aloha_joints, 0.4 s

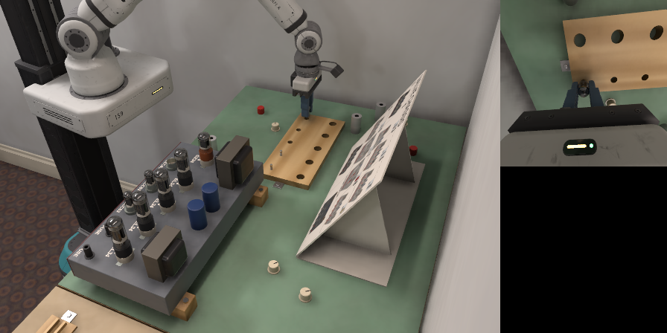R joints -31 50 91 0 39 23, 568 308 44, 1 0 -100, 15 -99 0, 19. Torso joints 534. Base. Camera 1132 -745 795, -47 63 -62, 83 56 -6
[-0.546, 0.874, 1.588, -0.003, 0.674, 0.402, 0.17, 0.534, 0.000, 0.000, 0.000]

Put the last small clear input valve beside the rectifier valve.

[-0.539, 0.821, 1.615, -0.003, 0.700, 0.395, 0.00, 0.534, 0.000, 0.000, 0.000]
